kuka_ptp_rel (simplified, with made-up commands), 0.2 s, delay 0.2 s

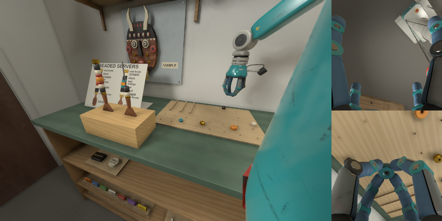R joints 54 119 -91 98 -66 56 126, 240 -665 946, 0 1 -100, 79 61 0, 17, tips 0 -16 123, 16 0 123, 0 14 123, -15 0 123. L joints 112 49 -67 78 -65 111 -30, 454 160 1274, 0 0 -100, 0 -100 0, 126, tips 0 73 123, 73 0 123, 0 -73 123, -73 0 123. Torso joints 477. Base. Head -49 26. Camera 137 -69 1102, 59 -68 -44, -75 -66 0

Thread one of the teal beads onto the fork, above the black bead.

R: PTP_REL {A1 3.05, A2 -1.96, A3 6.15, A4 4.33, A5 -2.06, A6 6.26, A7 -4.00}
R: GRIP(2.3)
L: PTP_REL {A1 0.00, A2 0.09, A3 0.03, A4 0.14, A5 0.04, A6 -0.01, A7 0.06}
